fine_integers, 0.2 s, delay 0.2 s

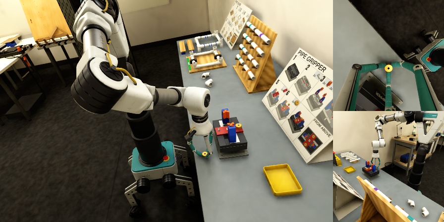R 313 -395 13, 0 1 -100, -26 97 0, 19, tips 0 -15 198, 13 8 199, -15 8 199. Base. Camera 251 -1018 740, -7 80 -59, 98 -6 -19
31330,-39484,1316,-4106,31126,79,1858,0,-1476,19835,1342,762,19875,-1460,848,19879,0,0,0

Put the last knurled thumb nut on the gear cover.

31410,-39471,3750,-4176,31124,91,374,0,-606,19547,48,47,19364,-122,84,19344,-1,-5,3
